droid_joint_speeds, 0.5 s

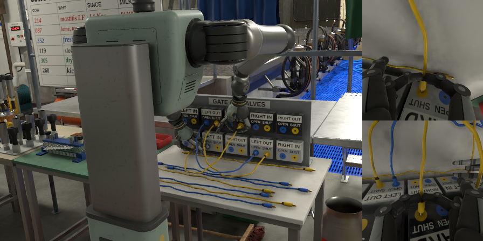R joints 89 12 -118 72 -46 0 58, 656 -20 157, 24 20 -95, -10 98 18, 0, tips 0 -11 129, 23 78 145, 0 6 132, -23 77 145. L joints 74 32 -117 69 -28 -6 39, 659 213 34, 36 -19 -91, 3 98 -19, 1, tips 0 12 130, 23 -77 145, 0 -7 132, -23 -77 146. Torso joints 862. Base. Camera -842 -633 668, 83 49 -27, 50 -87 -6

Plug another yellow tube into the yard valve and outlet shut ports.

[0.02, 0.01, 0.01, 0.01, -0.02, 0.01, 0.00, 1.00, 0.000, 0.013, -0.016, 0.000, 0.000, 0.000, 0.000, -0.018, -0.028, 0.000, 0.000, 0.000, 0.01, 0.06, 0.00, 0.10, 0.08, -0.10, -0.04, 1.00, 0.000, -0.018, -0.020, 0.000, 0.000, 0.000, 0.000, 0.022, -0.034, 0.000, 0.000, 0.000, 0.000, 0.000, 0.000, 0.000]
